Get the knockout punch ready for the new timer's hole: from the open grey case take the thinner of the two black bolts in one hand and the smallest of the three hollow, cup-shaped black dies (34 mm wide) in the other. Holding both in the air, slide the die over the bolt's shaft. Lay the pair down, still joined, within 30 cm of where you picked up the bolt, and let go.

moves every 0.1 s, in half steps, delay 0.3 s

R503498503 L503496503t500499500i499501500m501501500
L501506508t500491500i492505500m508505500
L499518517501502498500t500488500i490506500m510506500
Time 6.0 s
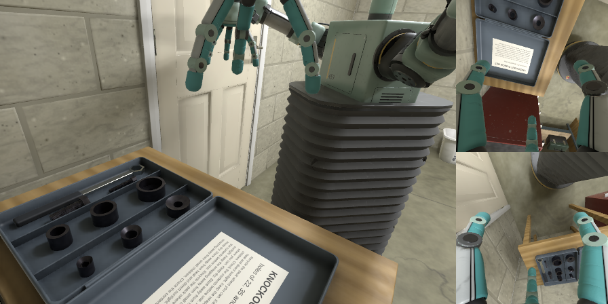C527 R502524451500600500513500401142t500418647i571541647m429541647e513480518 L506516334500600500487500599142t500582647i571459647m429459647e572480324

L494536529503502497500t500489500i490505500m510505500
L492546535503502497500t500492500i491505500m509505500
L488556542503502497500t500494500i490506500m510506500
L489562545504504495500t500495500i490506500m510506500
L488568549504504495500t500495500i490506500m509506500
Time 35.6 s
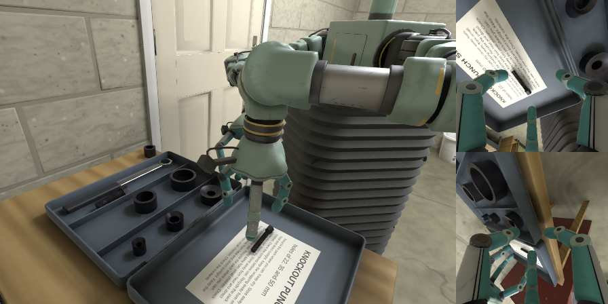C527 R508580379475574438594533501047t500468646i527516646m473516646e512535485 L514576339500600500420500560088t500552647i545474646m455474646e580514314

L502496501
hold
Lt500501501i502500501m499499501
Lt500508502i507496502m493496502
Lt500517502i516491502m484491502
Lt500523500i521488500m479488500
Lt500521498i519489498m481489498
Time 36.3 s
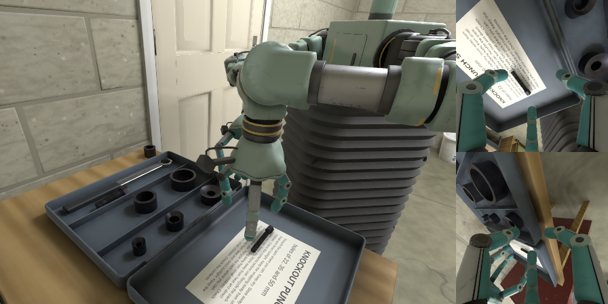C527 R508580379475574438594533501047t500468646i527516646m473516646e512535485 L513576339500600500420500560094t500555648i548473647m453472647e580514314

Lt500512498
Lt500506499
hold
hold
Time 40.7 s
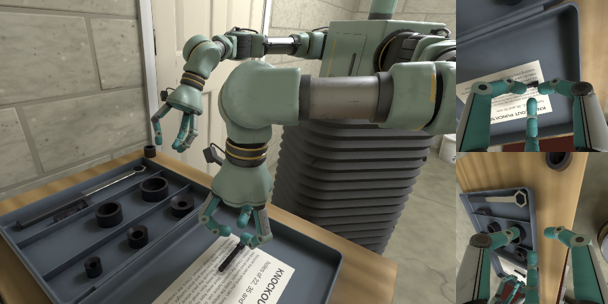C527 R464570398473589463587539530047t500468647i527516646m473516646e509514484 L507582330500600500544500590022t500519632i517491633m483490633e576512316

R450500567525488505500 L505498504500518500500
R462500552520490504500 L505498504500514500500
R479500532 L503498503
R492498516 L502498501500504500500
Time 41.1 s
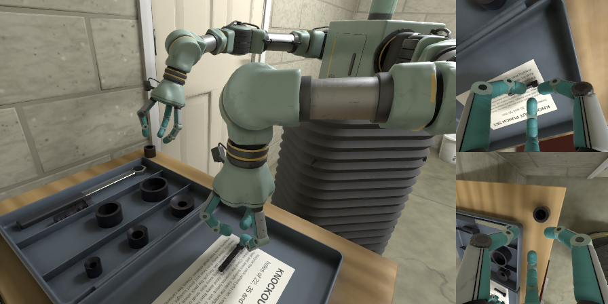C527 R452571413472594478582535545047t500468647i528516646m473516646e510510484 L508582330500600500556500583022t500519632i517491633m483490633e576512316

hold
hold
L503496503
hold
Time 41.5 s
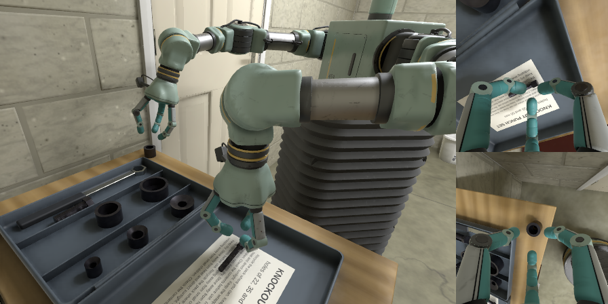C527 R449572417472594482580533549047t500468647i528516646m473516646e510510483 L508582330500600500559500581022t500519632i517491633m483490633e576512316

hold
hold
R506498502 L503496503
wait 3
R500518503 L504510501499498502500
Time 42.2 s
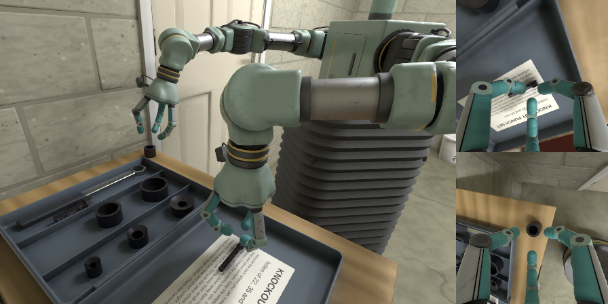C527 R449572417472594482580533549047t500468647i528516646m473516646e510510483 L508582330500600500559500581022t500519632i517491633m483490633e577512316

R497542500 L507524501
R494560498503500500500 L508532499
R491558495 L506530499
R491546495 L504524501
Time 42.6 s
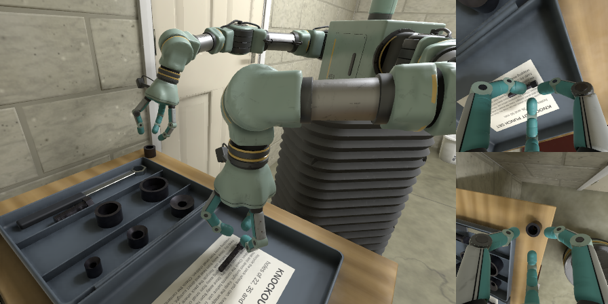C527 R449575417472594483581533549047t500468647i528516646m473516646e510512482 L509584330500600500558500581022t500519632i517491633m483490633e577513315

R494532498 L503518503
R500516500 L502508504
hold
hold
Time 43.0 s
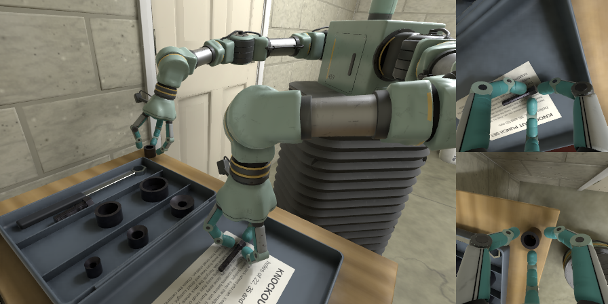C527 R447585416472595484581532550047t500468647i528516646m473516646e512518476 L509589330500600500558500581022t500519632i517491633m483490633e577515315

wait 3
Rt500508500i493496500m506496500 Lt500495500i495502500m504503500
Rt500512500i490495500m509494500
Rt500512500i490494500m510494500 Lt500495500i495502500m504503500
Rt500507500i490494500m510494500 Lt500496500i495503500m505502500
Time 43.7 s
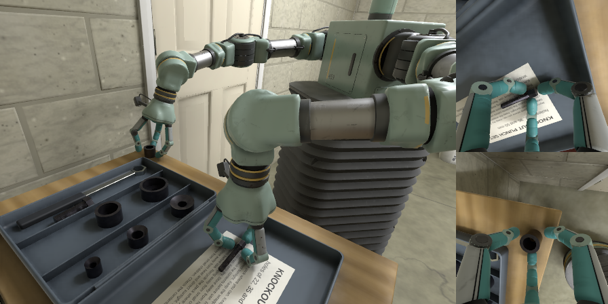C527 R447586416472595484581533550045t500469647i527515646m474515646e512519476 L509590330500600500558500581020t500518632i516491633m484491633e577515315

Rt500502499i499499499m502499499 Lt500500499i499501499m501500499
Rt500505497i495498497m505497497 Lt500499498i496502497m504502497
Rt500507496i493497495m507496495 Lt500496497i494504495m506504495
R503498503 Lt500495497i493504495m507504495
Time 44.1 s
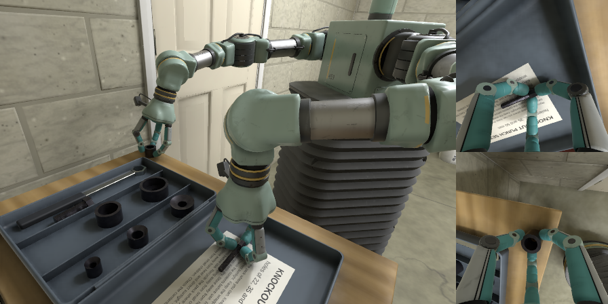C527 R447585416472595484581533550030t500477648i520511648m480511648e512519476 L509590330499600500558501581012t500514633i512493634m487493633e577515315

Ri494497497
hold
hold
R505490504 L502482501
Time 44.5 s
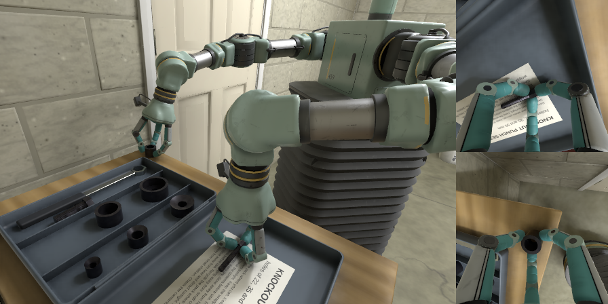C527 R446586416472595484581532550029t500478646i519511646m480512646e513519475 L509590330500600500558500581011t500514632i512493632m488494632e577515315

R505484504 L502466501
R505476504 L501444506500504503500
R505472504 L498436512502510504500
R505466504 L493446521504520511500
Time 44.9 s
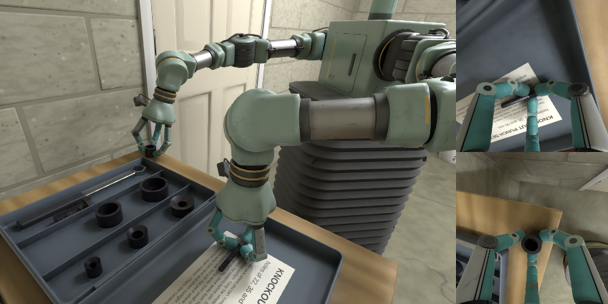C527 R446585416472595484581532550029t500478646i519511646m480512646e512519476 L509588330500600500558500581011t500514632i511494632m488494632e577514315

R503460503i493496497m507495497 L489466529506528515500
R503456503t500506498i492495497m509494496 L486482535506534518500
R506454502498500499500t500507497i491495496 L487486538505538519500
R511450499495502496500t500508497i490495496m510493495 L487486538506538521500
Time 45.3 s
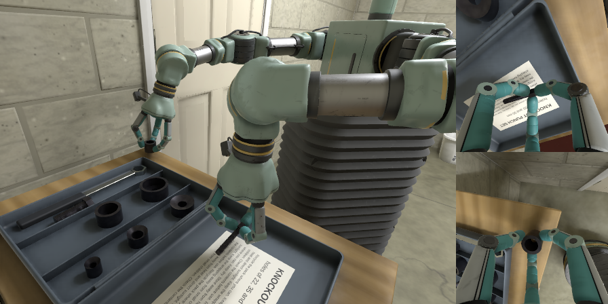C527 R446580416472595484581533549029t500478646i519511646m480512646e512516476 L508579332494600502566502575010t500513632i511494632m488494632e579511314

R518448497495506493500 L487486538506538521500
R525450492492508491500 L485488540506538521500
R530456489489510488500 L485488537505538522500
R531462487489510485500 L487488538504538524500
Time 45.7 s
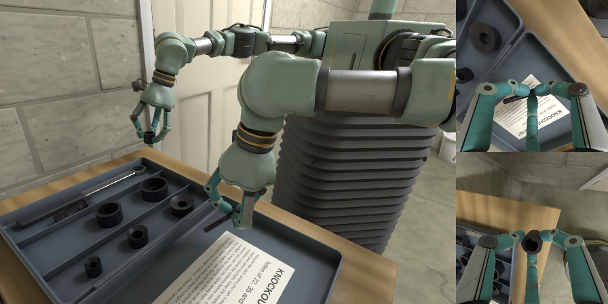C527 R447572415473595482582532548028t500479646i519512646m480511646e512511477 L505577339484598509581508558010t500513632i511494632m488494632e582512313

R531464487489512485500 L487488538500538526500
R533464486489512485500 L485486540500536526500
R534466484489512485500 L485486540497536526500
R534464487487512484500 L485486537500536526500
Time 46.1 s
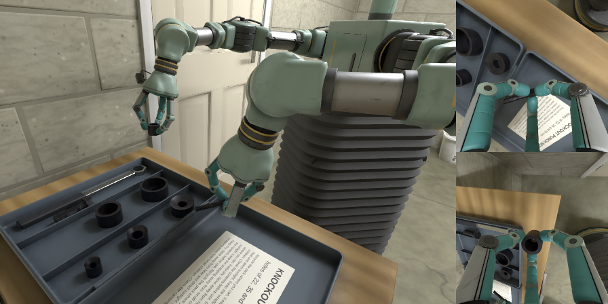C527 R452565412480595478587528541028t500479646i519512646m480511646e511507478 L501576346473595516590520538010t500513632i511494632m488494632e584513313

R533466486487512484500 L487488538498536527500
R533464486489512485500 L485488537498536527500
R533466486489510485500 L485488540495534527500
R533464486490510484500 L485488540493532528500
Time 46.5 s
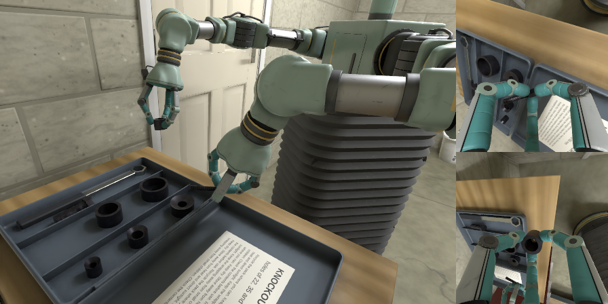C527 R458560409487595472592522532028t500479646i519512646m480511646e511504480 L498574352462590522592535517010t500513632i511494632m488494632e586515312

R534464487490510484500 L487488538491532529500
R533464486491512482500 L487488538491532529500e497500500
R533464486490512484500 L484488538491532529500e492480501
R533466486491512482500t500507498i491494496m511494495e505496491 L484488538492532532500e483454504
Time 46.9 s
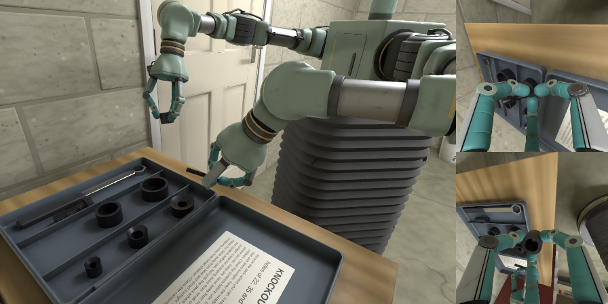C527 R463554405494594467596515524028t500479646i519512646m480511646e511502480 L495572359453583528586550497010t500513632i511494632m488494632e586516312

R533464486491510482500e506492492 L485486540492532532500e480440509
R531468487493510484500 L487488538489530532500e481458507
R531466487491510485500 L487488538487526531500
R530468486491510485500 L487490538486526533500
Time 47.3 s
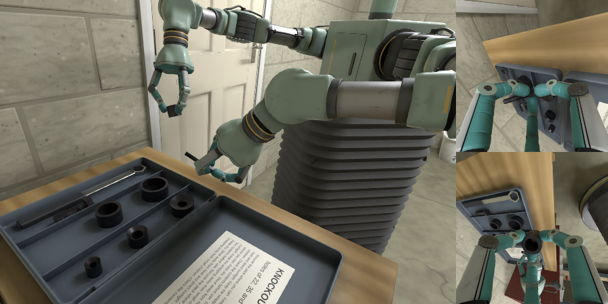C527 R469548402501592462598506517028t500479646i519511646m480512646e511501480 L492571366444575535573565478010t500513632i511494632m488494632e585510312

R530472486491510485500 L487490538486524533500t500496497m505502497
R528484485495508488500 L487488538486524533500
R529494480495506491500 L487488538486524533500e482510506
R525506479 L488490537487522531500e482508506
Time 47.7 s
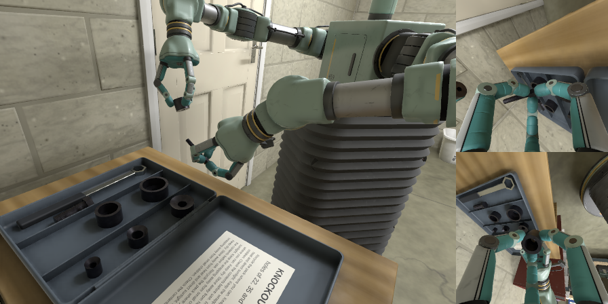C527 R473543399507590457599497511028t500478646i519511646m480512646e512499480 L489569372436566539554575462010t500513632i511494632m488494632e583509313

R521512481 L489490532488520527500
R514514486 L493494528491516521500
R512512489 L493492521493512518500
Rt500507497i489495496
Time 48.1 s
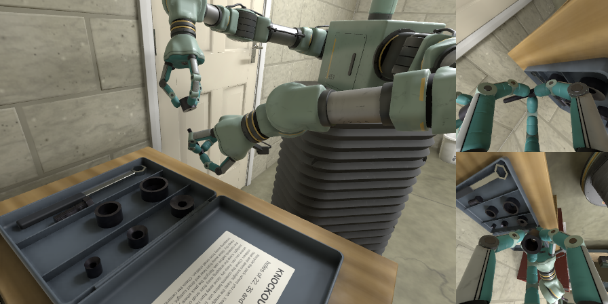C527 R477544395509589455599493508028t500478646i519511646m480512646e512501479 L486567379430557543533580449010t500513631i511494632m488494632e581510314

R506502499
L502496504
hold
hold
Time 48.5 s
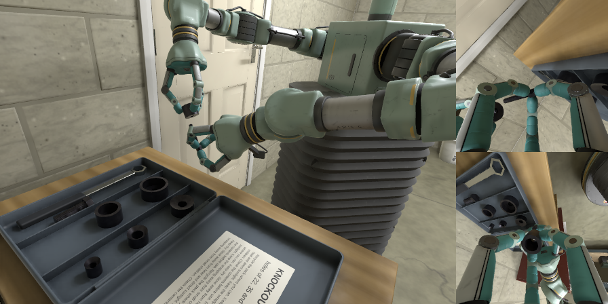C527 R479546393510589455599493508028t500479646i519511646m480512646e512502478 L485566381428552546524580446010t500513631i511494632m488494632e580513314

hold
hold
hold
L500498503
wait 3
Rt500509496i486493493m513491494 Lt500495497i493505495m507504496
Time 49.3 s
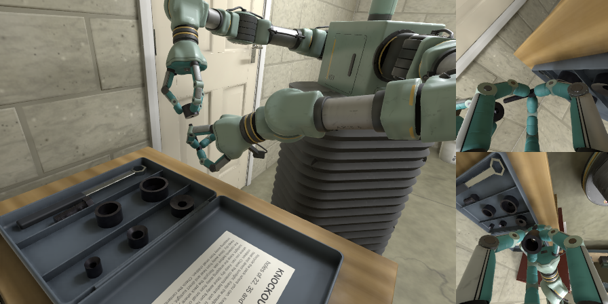C527 R479546393510589455599493508028t500479646i519511646m480512646e512502478 L484567381428552546524580446010t500513631i511494632m488494632e580513314

Rt500517492i477488487m522486487 Lt500490493i487508489m513507490
Rt500522489i471485481m528483482 Lt500487490i483510485m517509486
Rt500522488m529484481
Ri472484481
Rt500521489
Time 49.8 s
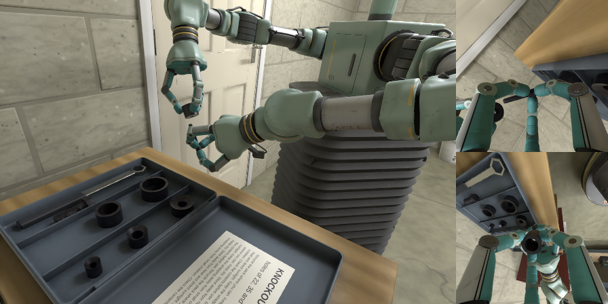C527 R479546393510589455599493508027t500479646i518511646m480511646e512502478 L484567381428552546524580446010t500513632i511494632m488494632e580513314

hold
hold
R502498504
R502500504
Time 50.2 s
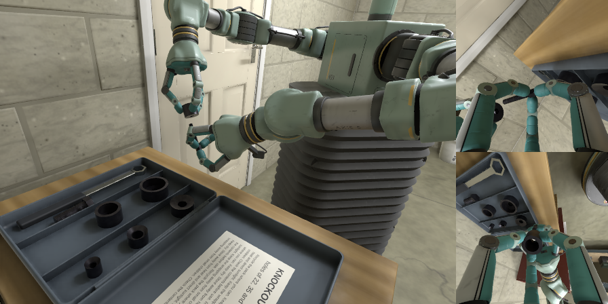C527 R479546393510589455599493508026t500480645i518512646m480510646e512502478 L484567381428552546524580446010t500513631i511494632m488494632e580513314

R502504504500502503500t500520490i473482481m530486481
R502506504502502504500
R502508504502502507500
R502508504
R503508503502502504500
R503506503502502504500m530487481
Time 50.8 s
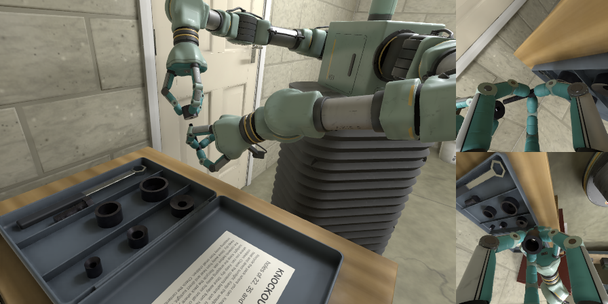C527 R478547393507589456600495507026t500480645i518512646m481510645e512502479 L484567381428552546524580446010t500513631i511494632m488494632e580513314

R503504503
R502502504500502503500
R502500504
hold
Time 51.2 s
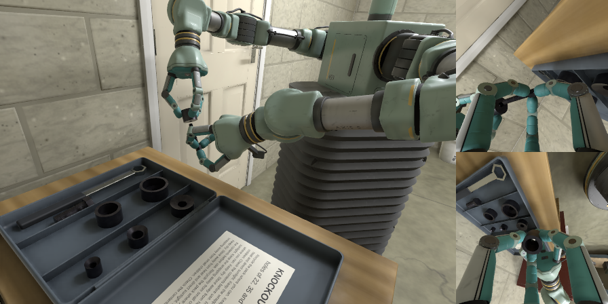C527 R478549393504590457600498506026t500480645i518511646m481510645e512503479 L484567381428552546524580446010t500513631i511494632m488494632e580513314

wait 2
R504496501
R506498499
R504498498
R504500498i472482480m530488481
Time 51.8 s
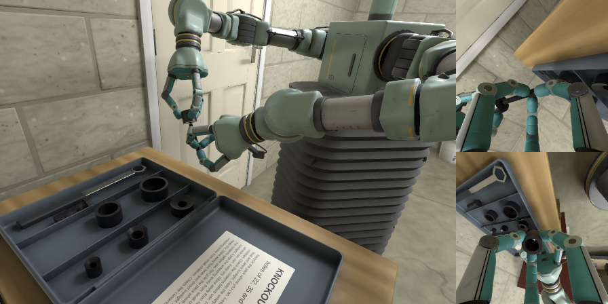C527 R478550393504590457600498505026t500480645i518511646m481510645e511503479 L484567381428552546524580446010t500513631i511494632m488494632e580513314

hold
R504500501
R505500504
R505500504
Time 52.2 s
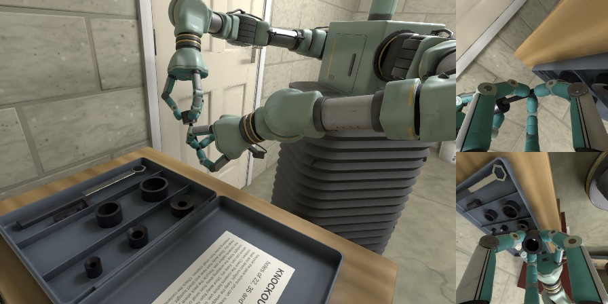C527 R478550392504590457600498505026t500480645i519511646m481511645e512504479 L484567381428552546524580446010t500513631i511494632m488494632e580513314

R503500505
R502500504
R502500504
hold
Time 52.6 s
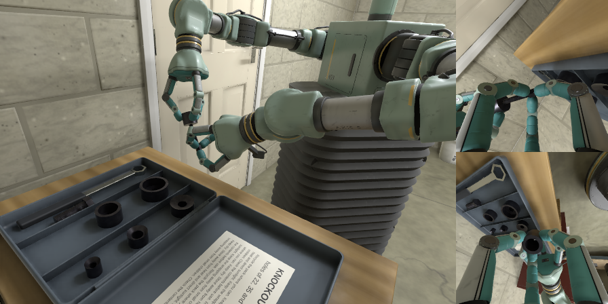C527 R478551392504590457600498505026t500480645i519511646m482511645e512504479 L484567381428552546524580446010t500513631i511494632m488494632e580513314

R502498504
R502498504497500500500
R502500504493500496500 L503496503
R502500507485500493500
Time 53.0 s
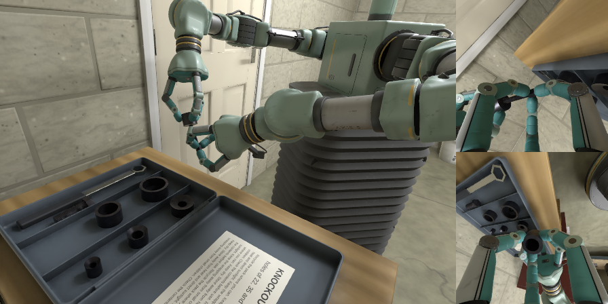C527 R478551392504590456600498505026t500480645i519511646m482511645e512504479 L484567381428552546524580446010t500513631i511494632m488494632e580513314

R502502507479500488500
R501502506476500485500t500520490i471484480m529487482
R503504503476500485500
R504504501479500488500
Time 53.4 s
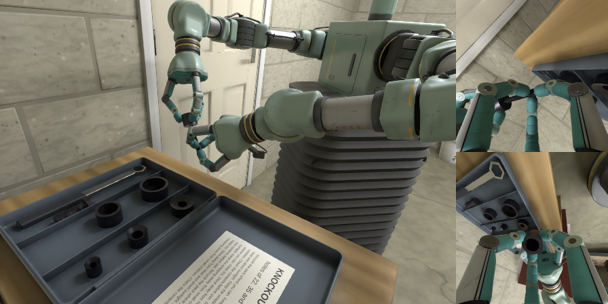C527 R478552392507586450600495506026t500480645i519511646m482511645e510508483 L484567381428552546524580446009t500513631i511494632m488494632e580513314

R506506499484500492500
R505506497489500494500
R508506496
R508506494i470484479
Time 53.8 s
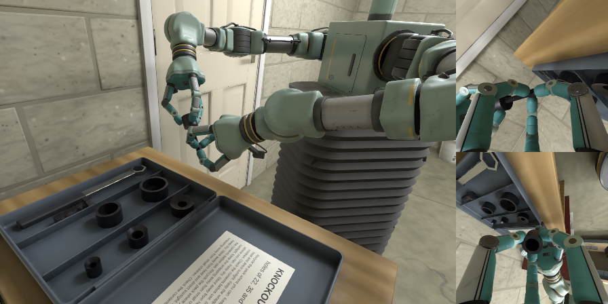C527 R478553392513578439599488507026t500480645i519511646m482511645e509514487 L484567381428552546524580446009t500513631i511494632m488494632e580513314

R509506492
R508506494
R509506495
R508506496
